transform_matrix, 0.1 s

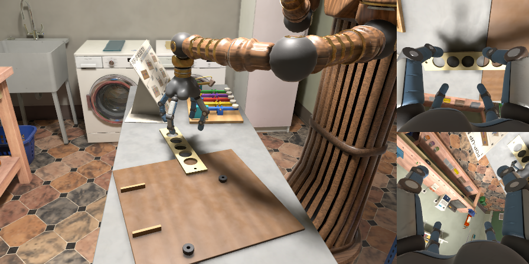R 774 -204 616, 57 3 -82, -1 100 3, 195, tips 0 -110 179, 109 0 179, 0 109 179, -109 0 179. L 682 61 109, 0 0 -100, -76 65 0, 126, tips 0 73 179, 73 0 179, 0 -73 179, -73 0 179. Base. Camera 897 1077 611, -23 -85 -46, -97 25 3
right matrix: -0.820 -0.008 0.572 0.774 0.011 1.000 0.029 -0.204 -0.572 0.030 -0.819 0.616; gripper: 0.195; thumb: 0.000 -0.110 0.179; index: 0.109 0.000 0.179; middle: 0.000 0.109 0.179; ring: -0.109 0.000 0.179
left matrix: -0.650 -0.760 -0.001 0.682 -0.760 0.650 -0.003 0.061 0.003 -0.002 -1.000 0.109; gripper: 0.126; thumb: 0.000 0.073 0.179; index: 0.073 0.000 0.179; middle: 0.000 -0.073 0.179; ring: -0.073 0.000 0.179
base: 0.000 0.000 0.000

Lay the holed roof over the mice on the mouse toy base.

right matrix: -0.821 -0.008 0.572 0.773 0.011 0.999 0.030 -0.204 -0.571 0.031 -0.820 0.615
left matrix: -0.634 -0.774 0.003 0.692 -0.774 0.634 0.003 0.078 -0.004 -0.001 -1.000 0.072; index: 0.074 0.000 0.179; ring: -0.072 0.000 0.179
